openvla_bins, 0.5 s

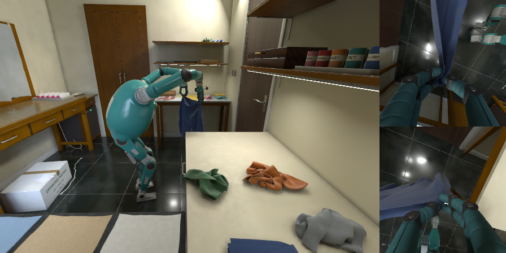R 98 -221 1563, 9 94 33, 41 27 -87, 0, tips 0 -7 147, 12 1 146, -12 5 147. L -66 -330 1844, -1 90 43, -93 15 -33, 0, tips 0 5 146, 12 -8 146, -12 -8 148. Base. Camera 1347, 1 -93 -36

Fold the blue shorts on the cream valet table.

161 133 124 125 88 108 1 128 128 128 128 128 128 128 128 128 116 148 83 127 90 110 0 128 128 128 128 128 128 128 128 128 128 128 128
